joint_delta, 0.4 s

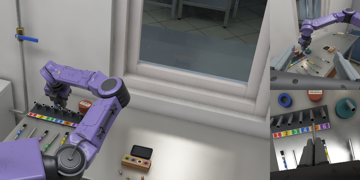R joints 118 45 54 88 66 84 51, 617 -315 140, 28 -20 -94, -57 -82 1, 8. L joints 138 56 44 119 46 -39 68, 467 38 342, 13 -99 -7, -98 -12 -18, 94. Torso joints 749. Camera -910 -83 1243, 78 -28 -55, -30 -95 6

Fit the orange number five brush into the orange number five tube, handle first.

R483497502482500479498492 L500500500500500499500500
